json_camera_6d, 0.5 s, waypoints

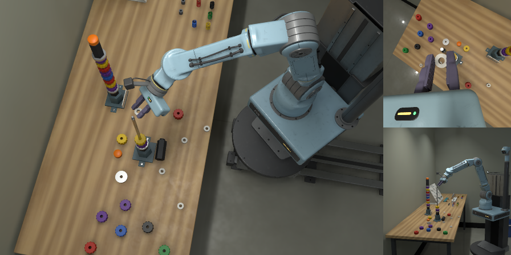R -164 -60 1200, -64 59 49, -52 -80 29, 21. Base. Camera 2211, 1 -34 -94
{"arm": {"position": [-0.164, -0.060, 1.200], "rotation": [-0.566, 0.066, -0.822, -0.521, -0.802, 0.294], "gripper": 0.021}, "base": [0.000, 0.000, 0.000]}

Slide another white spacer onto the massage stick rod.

{"arm": {"position": [-0.178, -0.052, 1.198], "rotation": [-0.565, 0.065, -0.822, -0.521, -0.801, 0.294], "gripper": 0.013}, "base": [0.000, 0.000, 0.000]}
